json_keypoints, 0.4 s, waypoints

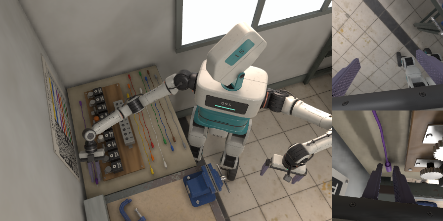R 581 -585 22, 65 27 -71, -39 92 0, 24. L 400 300 281, 0 0 -100, 0 -100 0, 128. Base. Camera 973 -24 1576, -50 -17 -85, -29 96 -2
{"right": {"points": [503.6, -617.9, 107.1, 590.0, -605.1, 22.0, 572.8, -564.8, 21.9]}, "left": {"points": [399.8, 299.5, 401.0, 399.8, 225.5, 281.0, 399.8, 373.5, 281.1]}, "base": [0.0, 0.0, 0.000]}

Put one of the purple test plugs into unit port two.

{"right": {"points": [503.8, -617.3, 102.3, 585.6, -593.9, 17.1, 577.8, -575.5, 17.0]}, "left": {"points": [399.8, 299.6, 401.0, 399.8, 225.6, 281.0, 399.8, 373.6, 281.0]}}
